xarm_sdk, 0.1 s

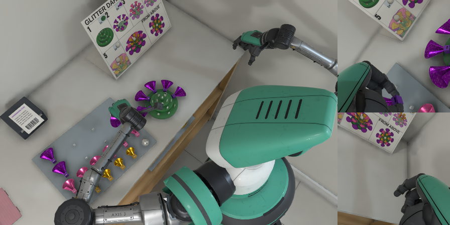R 387 -331 1032, -1 -1 -100, 100 -1 -1, 52, tips 15 1 125, 15 92 126, 6 43 74, -10 40 66, -22 39 59. L 469 169 903, 0 4 -100, -99 14 0, 2, tips 15 -35 124, 17 -59 125, 7 -45 63, -10 -42 56, -22 -41 51. Camera 27 384 1938, 31 -32 -89, -59 -80 8
right.set_servo_cartesian([387.1, -331.0, 1032.2, -179.4, 0.5, 89.6])
right.set_gripper_position(457)
right.move_thumb(14.6, 1.2, 124.8)
right.move_index(15.0, 92.2, 125.9)
right.move_middle(6.2, 43.5, 74.5)
right.move_ring(-9.8, 40.2, 65.9)
right.move_little(-21.5, 39.3, 59.5)
left.set_servo_cartesian([468.7, 169.2, 902.9, 179.9, 2.4, -97.8])
left.set_gripper_position(14)
left.move_thumb(14.9, -35.2, 124.3)
left.move_index(16.7, -59.0, 125.1)
left.move_middle(6.6, -44.7, 62.7)
left.move_ring(-9.8, -42.2, 56.2)
left.move_little(-21.7, -41.1, 51.1)

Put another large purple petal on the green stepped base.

right.set_servo_cartesian([387.6, -331.4, 1032.4, -179.4, 0.4, 89.6])
right.move_thumb(15.3, 1.0, 124.1)
right.move_index(14.9, 92.3, 125.9)
right.move_middle(6.3, 43.5, 74.6)
right.move_ring(-9.9, 40.3, 66.4)
right.move_little(-21.2, 39.1, 59.9)
left.set_servo_cartesian([456.7, 104.3, 903.6, 180.1, 3.1, -75.3])
left.set_gripper_position(0)
left.move_thumb(16.2, -46.5, 121.0)
left.move_index(17.6, -48.7, 122.0)
left.move_middle(6.6, -44.5, 62.6)
left.move_ring(-10.6, -42.8, 55.5)
left.move_little(-21.2, -40.9, 51.3)
